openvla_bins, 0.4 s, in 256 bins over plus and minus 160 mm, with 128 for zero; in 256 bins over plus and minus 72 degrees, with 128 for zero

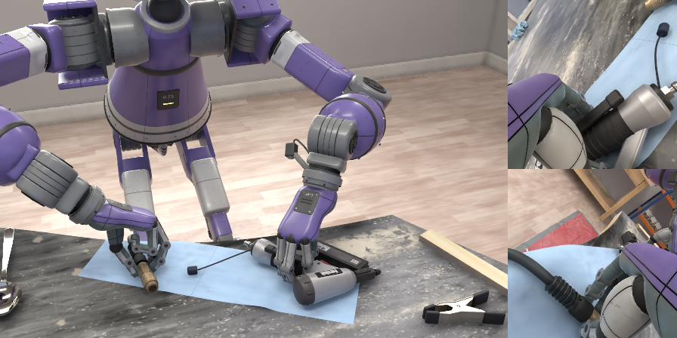R -187 163 968, 19 93 32, 90 -29 31, 14, tips 11 30 124, 23 58 126, 4 59 123, -10 43 56. L 77 163 952, 10 89 44, 56 -41 72, 43, tips 14 -19 124, 24 -76 126, 6 -76 126, -10 -40 66. Camera 633, -2 -87 -49

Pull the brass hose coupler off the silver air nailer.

128 128 128 128 128 128 51 127 114 131 129 137 130 128 135 129 128 128 128 128 128 128 128 128 128 122 128 129 128 128 128 128 128 128 127 128 128 128
